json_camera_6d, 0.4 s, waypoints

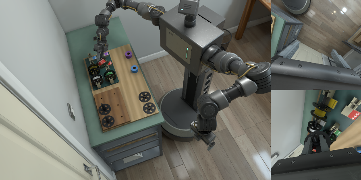R -264 -227 1709, -18 86 48, 54 -32 77, 25. L 324 246 1149, 12 53 84, 60 64 -48, 110. Base. Camera 1500, -12 -53 -84
{"right": {"position": [-0.264, -0.227, 1.709], "rotation": [-0.820, -0.398, 0.411, 0.544, -0.323, 0.774], "gripper": 0.025}, "left": {"position": [0.324, 0.246, 1.149], "rotation": [0.789, -0.565, 0.243, 0.603, 0.636, -0.481], "gripper": 0.110}, "base": [0.000, 0.000, 0.000]}

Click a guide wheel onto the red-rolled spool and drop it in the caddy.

{"right": {"position": [-0.253, -0.266, 1.772], "rotation": [-0.523, -0.394, 0.756, 0.852, -0.213, 0.479], "gripper": 0.014}, "left": {"position": [0.325, 0.246, 1.149], "rotation": [0.789, -0.565, 0.243, 0.603, 0.636, -0.481], "gripper": 0.110}, "base": [0.000, 0.000, 0.000]}
